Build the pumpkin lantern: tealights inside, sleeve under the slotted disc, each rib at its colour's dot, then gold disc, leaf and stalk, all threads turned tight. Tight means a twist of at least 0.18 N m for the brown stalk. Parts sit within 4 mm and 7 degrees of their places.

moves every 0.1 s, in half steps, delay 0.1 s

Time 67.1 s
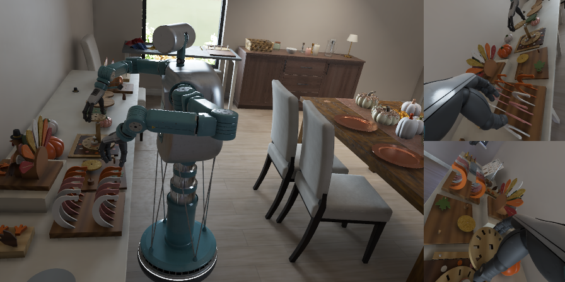C525 R372667651499600499457499410091t515493624i524599625m506599625e406622742 L430654514500600500590501457042t515482624i524424626m507425625e521607510

R477492608e559484567
R483514580502502501500
R489532542
R496534514
R499522504
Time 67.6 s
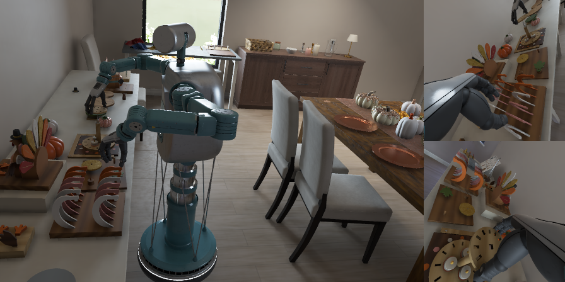C525 R369671668499600500456499410091t515493624i524599625m506599625e415622752 L430654514500600500590500457042t515482624i524424626m507425625e521607510

R500510500
R500504500
hold
hold
hold
R501504498504502501500
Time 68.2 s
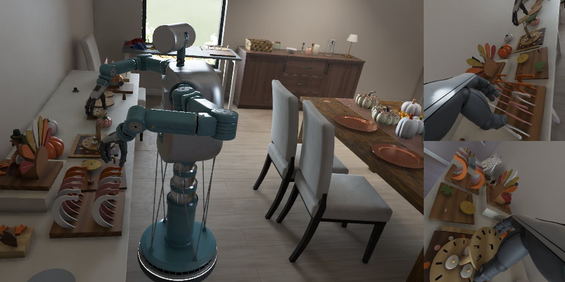C525 R369672668499600500456500410091t515493624i524599625m506599625e415622752 L430654514500600500590500457042t515482624i524424626m507425625e521607510

R499506498506504502500
R499506498506504502500
R501508498
R500518500t501510502i499493501
R500528500
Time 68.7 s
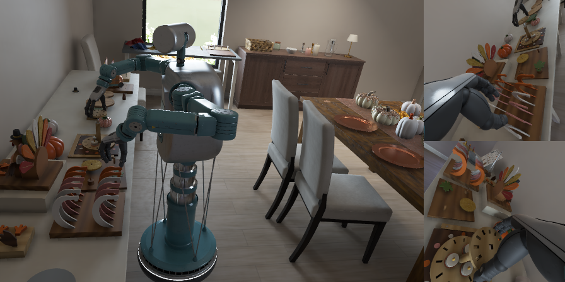C525 R368676668499600503454502411091t515492624i524598625m506599625e414623751 L430654514500600500590500457042t515482624i524424626m507425625e521607510

R500534500
R500534500
R500528500
R500520500
R500510500
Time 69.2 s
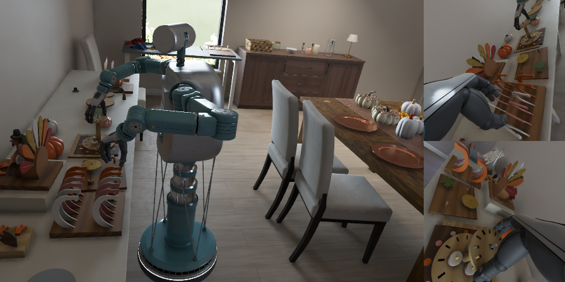C525 R369683668499600503454502411091t515492624i524598625m506599625e414626750 L430654514500600500590500457042t515482624i524424626m507425625e521607510

hold
R500500500
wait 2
R500508500
R500514500
R500516500
R500514500
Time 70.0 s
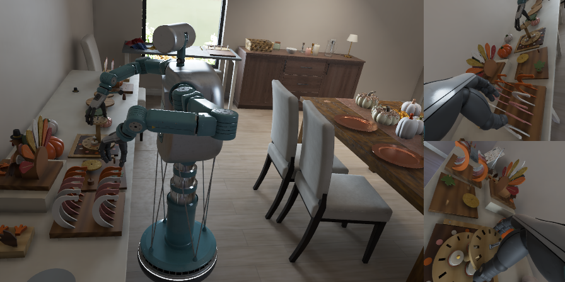C525 R368685668498600503454502411091t515492624i524598625m506599625e414627750 L430654514500600500590500457042t515482624i524424626m507425625e521607510

hold
hold
R500500500
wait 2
Rt500505502i500496501m500498501
Rt499500500i500500501m500499500
R500498500t500499500i500501500m500501500
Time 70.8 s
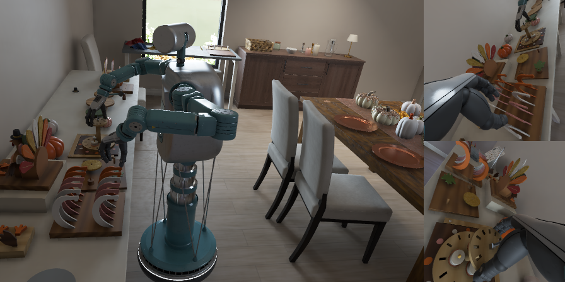C525 R368686668498600503454502411094t515491624i524600625m506599625e414627750 L430654514500600500590500457042t515482624i524424626m507425625e521607510

R500498500t500499500i500502500m500502500
R500496500t501499500i500502500m500503500
R500494500t500498500i500503500m500503500
R500488500t500497499i500506499m500506500
R500480500t500498499i500504499
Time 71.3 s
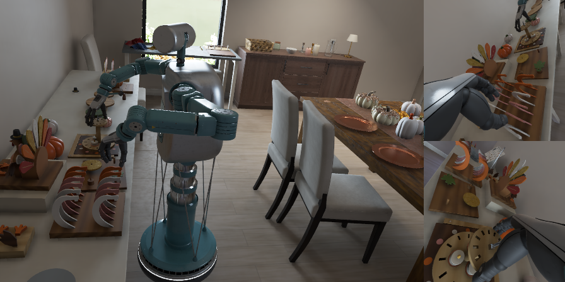C525 R369685668498600503454502411096t515489623i524605625m506604625e414627750 L430654514500600500590500457042t515482624i524424626m507425625e521607510

R500474500m500503500
R500474500
R500484500
R500492500
hold
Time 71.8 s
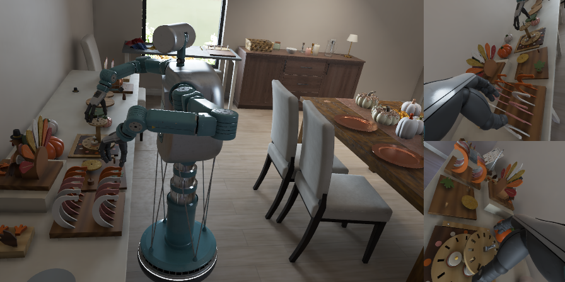C525 R369680668499600503454502411096t516488623i524606624m507607625e414625751 L430654514500600500590500457042t515482624i524424626m507425625e521607510

hold
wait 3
R499476498t500512502i499494501m500494500
R498446491499498498500t500517502i499489501m500489500e491476495
R497414474499492498500t500516501i500488501m500488500e479466486
R497398458497488495500t500512500i500488500m500488500e467464470
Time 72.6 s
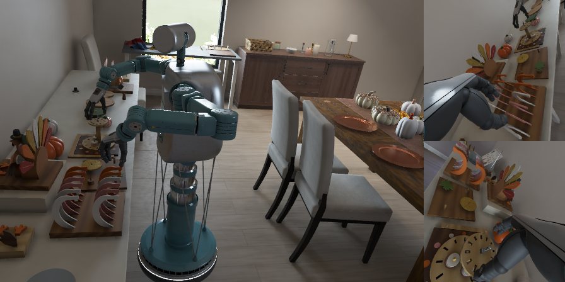C525 R368672667499600503455502411082t516500625i523597625m506598625e412621750 L430654514500600500590500457042t515482624i524424626m507425625e521607510

R495390443497486495500t499512500i500488500m500488500
R492392436497484495500t499514500i500489500m500488500
R492396430495484495500t500513500i500489500m500488500
R492398428496484493500t500510500i500488500m500488500
R492400423498484493500t500509500i500488500m500488500
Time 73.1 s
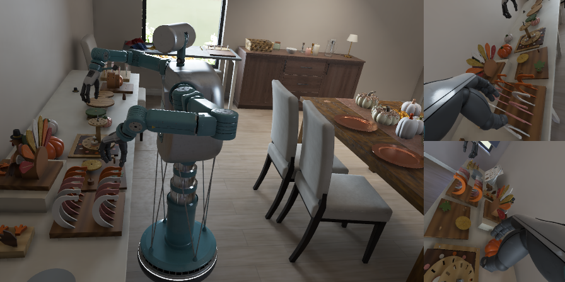C525 R367645651504600500467501405044t515520625i524579626m506579626e400612735 L430654514500600500590500457042t515482624i524424626m507425625e521607510

R493402419497484495500t500509500i500488500m500488500e461446413
R491408417497486495500t500509500i500488500m500487500 Le498506499
R493418419497486495500t501503499i500497499m500498499 L500500500
R494444430t500501500i500498500m500498500
R494470447499496498500i500499500m500499500
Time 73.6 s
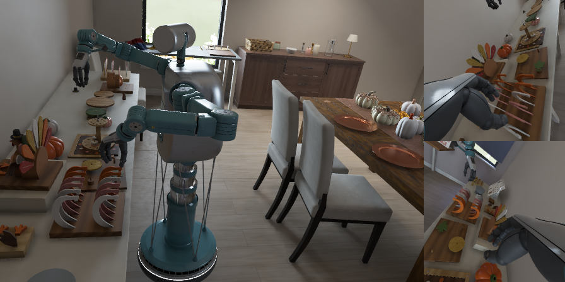C525 R364621630509600499481500402019t515530624i524564625m506565625e392600712 L430654514500600500590500457042t515482624i524424626m507425625e521608510

R495504472t500504499i500496499m500495499
R499526489t500502500i500498500m500498500
R500524500t500502500i500499500m500499500
R499510502t500505499i500498500m500498500
Rt500501500i500499500m500499500
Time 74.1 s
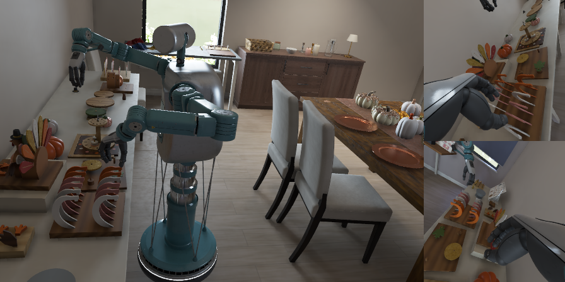C525 R364623625510600498481500402014t515532624i524561625m506562625e391601709 L429654514500600500590500457042t515482624i524424626m507425625e521608510

Rt500504499i500498499m500498499
R500500500t500498500i500501500m500501500
R500494500 L500494500e500488500
R502480499499500502500t500498501i500501501m500501501e499510487 L500480500e500460500
R504462499t500499501e498514475 L502464501e502434501
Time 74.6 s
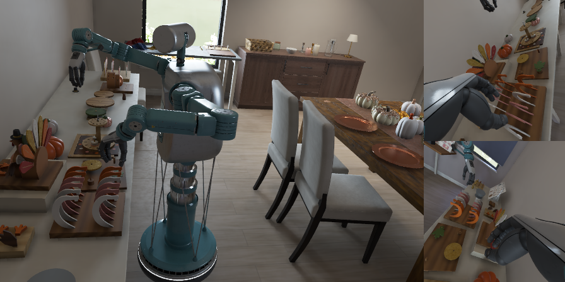C525 R364621625509600498481500402013t515533624i524561625m506561625e391602708 L429652514500600500590500457042t515482624i524424626m507425625e521604510

R502452501e502504469 L502452501e502426501
R499448502e506488471 L500448500e500430500
R498452499e506484471 L498452499e498436499
R498462499e507488473 L500462500e498444499
R498480499e506498477 L500478500e498458499
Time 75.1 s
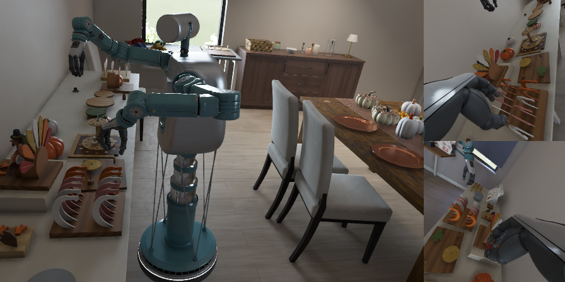C525 R364608625509600498481500402013t515533625i524561626m506561626e392600700 L430639514500600500590500457042t515482624i524424626m507425625e521587510

R498494499e502506484 L498492499e496476499
hold
hold
hold
hold
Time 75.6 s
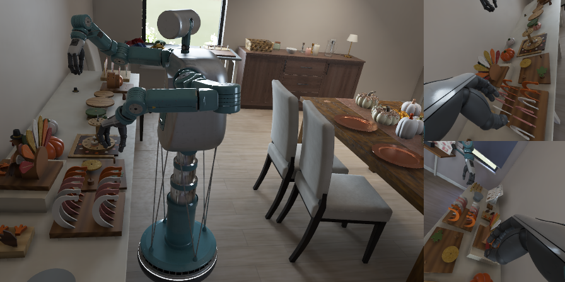C525 R364608625509600498481500402013t515533625i524561626m506561626e392601698 L429639514500600500590500457042t515482624i524424626m507425625e520584510

B500501501
B500509511
B501522528
B502534544
B502539551
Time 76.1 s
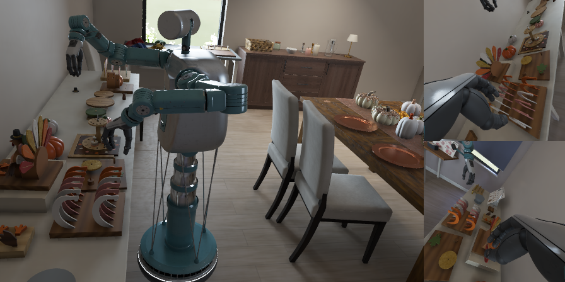C525 R366608608509600498489499401013t515533625i524561626m506561626e389601683 L440638502500600500593500464042t515482624i524424626m507425625e531584505

B502536546
B501525532
B501511515
B502509514
B505520528
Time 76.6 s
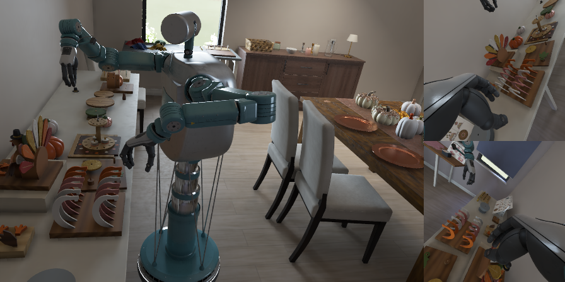C525 R372608581509600500500500400013t515533625i524561626m506561626e386601658 L457638485500600500597500475042t515482624i524424626m507425625e548584498

B508533544
B509539550
B508535545
B506523530
hold
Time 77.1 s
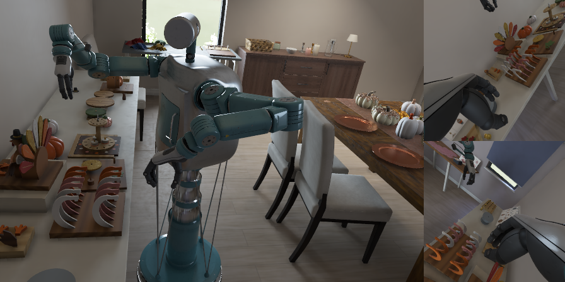C525 R383608543509600502516500401013t515533625i524561626m506561626e384601624 L482639462499600501600501491042t515482624i524424626m507425625e568584490

hold
hold
hold
hold
hold
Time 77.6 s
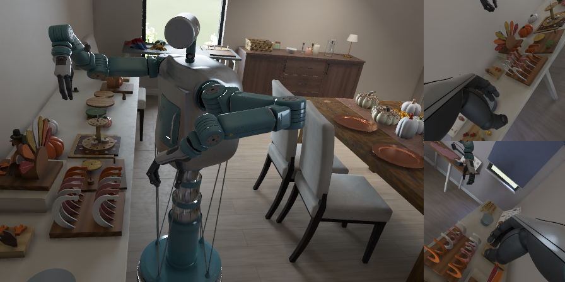C525 R382608545509600501516500401013t515533625i524561626m506561626e384601624 L481639463500600500600500490042t515482624i524424626m507425625e568584490

hold
R500502500
R502510499
R505546497499500504500
R504584499499500510500
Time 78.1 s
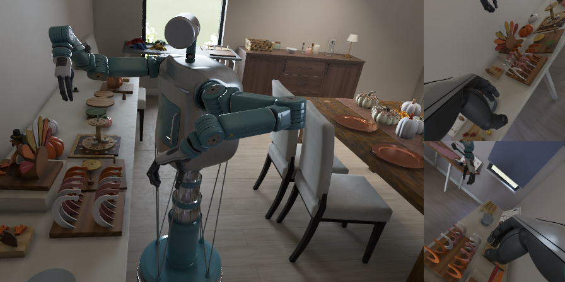C525 R382611545508600501516500401013t515533625i524561626m506561626e384604625 L481639463500600500600500490042t515482624i524424626m507425625e568584490

R506612500498500514500
R507622498496500514500
R509628498496498514500
R508628500498498516500
R506626500498498516500
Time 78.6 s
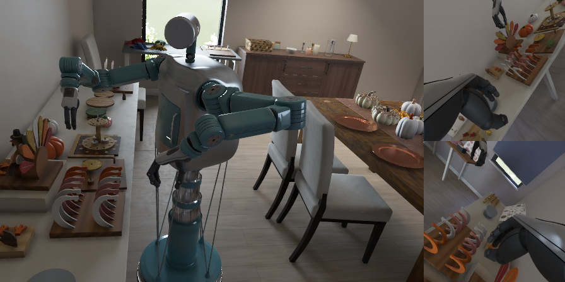C525 R384643544495600499516500401013t515533625i524561626m506561626e386623633 L481639463500600500600500490042t515482624i524424626m507425625e568584490

R507626498496500515500
R507624498496500514500
R506618500499500512500
R502594501500500508500
R500566500
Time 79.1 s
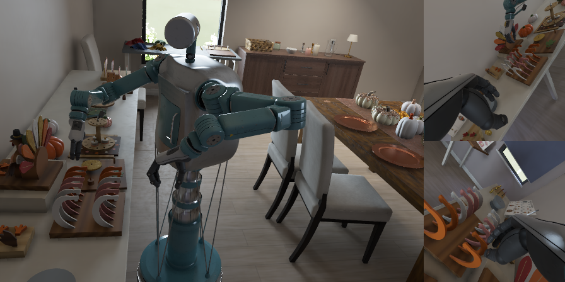C525 R385673544484599498516500401013t515533625i524561626m506561626e392638638 L481639463500600500600500490042t515482624i524424626m507425625e568584490

R500534500
hold
hold
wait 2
R495512503
R492524506
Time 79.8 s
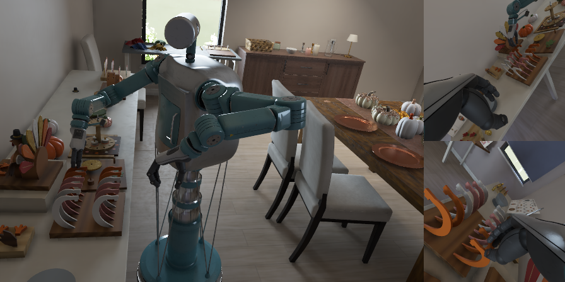C525 R385678544484599497517500401013t515533625i524561626m506561626e393640639 L481639463500600500600500490042t515482624i524424626m507425625e568584490

R494530509
R497526505e502504509
R499516502
hold
R500500500
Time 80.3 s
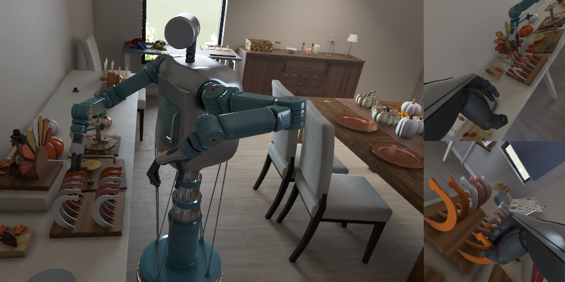C525 R384684545484599498516500401013t515533625i524561626m506561626e394641641 L481639463500600500600500490042t515482624i524424626m507425625e568584490

hold
hold
Rt500506500i500494500m500494500
hold
Rt500506500i500494500m500494500
Rt500505500i500494500m500494500
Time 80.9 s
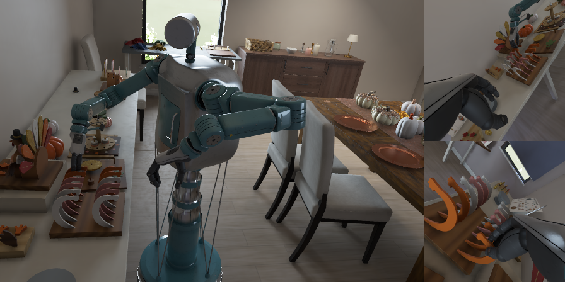C525 R384683545484599498517500401003t515538625i524556626m506556626e394641641 L481639463500600500600500490042t515482624i524424626m507425625e568584490

R500496500t500503499i500498499m500498499
R498488499t501507497i499497498m500498498
R498486499t501511495i498496497m499497497
R498490499t501512496i499495498m499495498
Rt501510497i499494498m499495498
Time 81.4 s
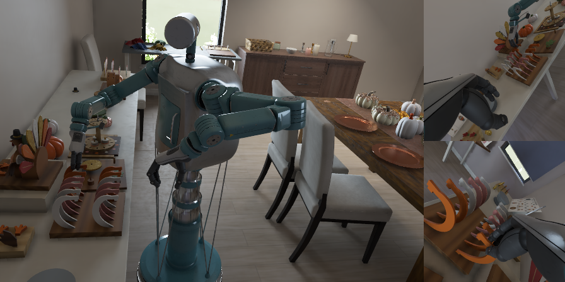C525 R383681545484599498517500401001t515539624i524555626m506555625e393640640 L481639463500600500600500490042t515482624i524424626m507425625e568584490

hold
hold
hold
R498476499
R496448499
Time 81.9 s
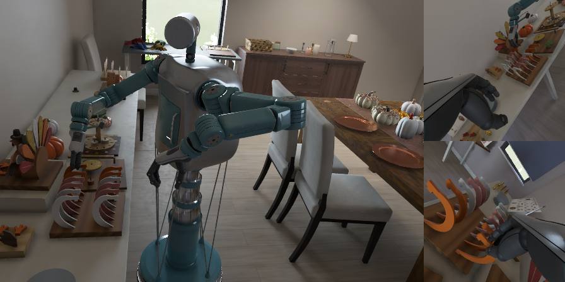C525 R383680545484599498517500401001t515539624i524554625m506555625e393640640 L481639463500600500600500490042t515482624i524424626m507425625e568584490

R493422502
R495412511500498500500
R507418543499488502500
R521434578499476502500
R527450607498460501500
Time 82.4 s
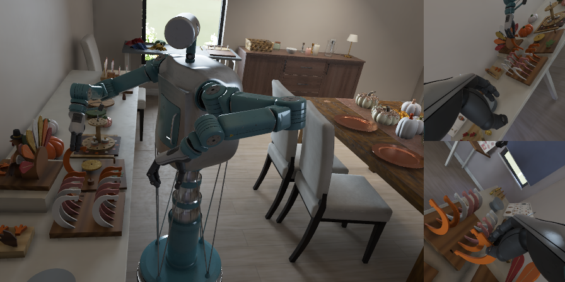C525 R384660553483598495525500403001t515539624i524554625m506555625e388632647 L481639463500600500600500490042t515482624i524424626m507425625e568584490

R529464622498446501500
R527474630499438502500
R525480631499438502500
R518486633498438499500
R509488635498436499500
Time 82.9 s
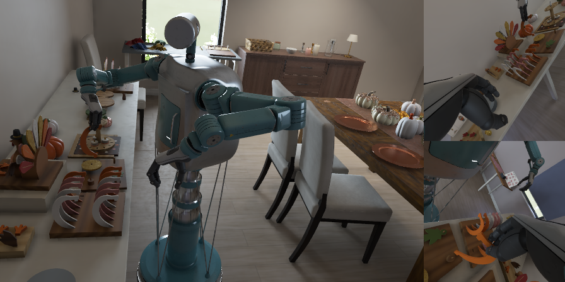C525 R392652589486598484573499432001t515539624i524554625m506555625e391626675 L481639463499600500600501490042t515482624i524424626m507425625e568584490

R497492636498436499500
R487496633496436499500
R473502631496438499500
R459508628498438499500
R446516622498436499500
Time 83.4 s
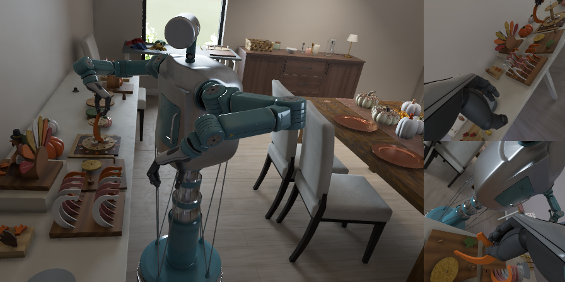C525 R388652620496597476597498476001t515539624i524554625m506555625e399618693 L481639463499600500600501490042t515482624i524424626m507425625e568584490

R436524615499438498500e500488506
R430538606499446498500e496482501
R431552593500458500500e493484496
R451576568500476500500e496504493
R474592543502490501500e502518494
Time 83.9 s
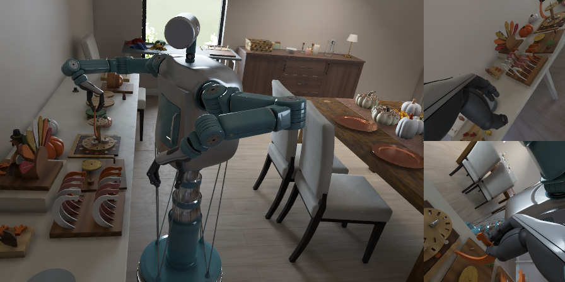C525 R372665645508596474598496517001t515539624i524554625m506555625e398615693 L481639463500600500600500490042t515482624i524424626m507425625e568584490

R489586524
R496568514
R500542506
R499520502
hold
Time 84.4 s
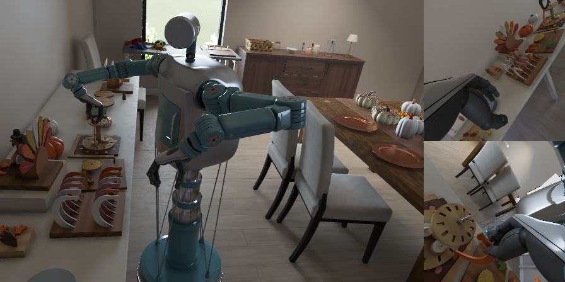C525 R372677648508596475598497518001t515539624i524554625m506555625e399619692 L481639463500600500600500490042t515482624i524424626m507425625e568584490

R500502500
hold
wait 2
R498504514498502499500
R497510526496504499500
R498508522
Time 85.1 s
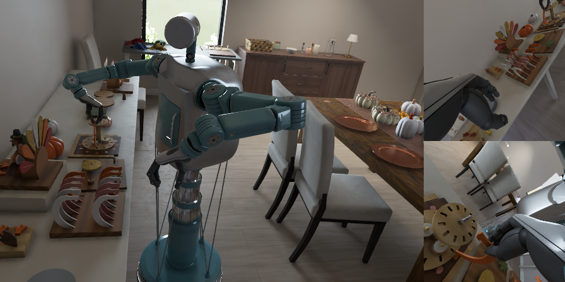C525 R371678650508596474598497517001t515539624i524554625m506555625e400619693 L481639463500600500600500490042t515482624i524424626m507425625e568584490

hold
hold
hold
R502500501
R502502501
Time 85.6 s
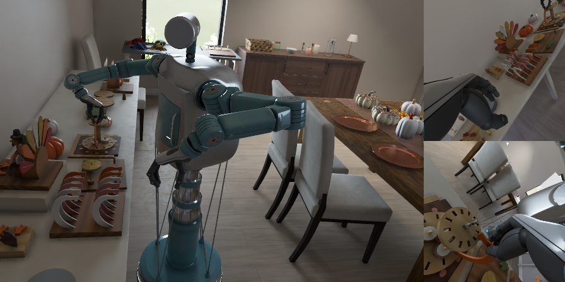C525 R371679652508596473599497516001t515539624i524554625m506555625e400619694 L481639463500600500600500490042t515482624i524424626m507425625e568584490

R502506501
R500510500
R500508500
hold
hold
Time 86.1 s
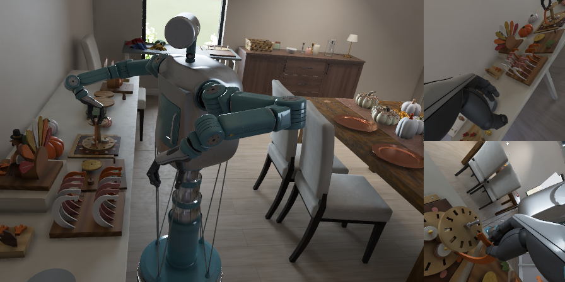C525 R372681652508596473599497516001t515539624i524554625m506555625e400619694 L481639463500600500600500490042t515482624i524424626m507425625e568584490

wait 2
R500502500500502500500
R500504500
R500506500
R500510500
R500512500
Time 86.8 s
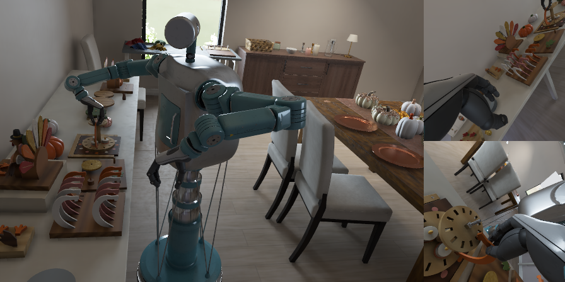C525 R372682652508596473599497515001t515539624i524554625m506555625e400620694 L481639463500600500600500490042t515482624i524424626m507425625e568584490

R500512500
R500508500
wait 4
Rt501505499i499497499m500497499
R500500500t501500500i500499500m500499500
R498498499t500499500i500501500m500501500
Rt500499500i500502500m500502500
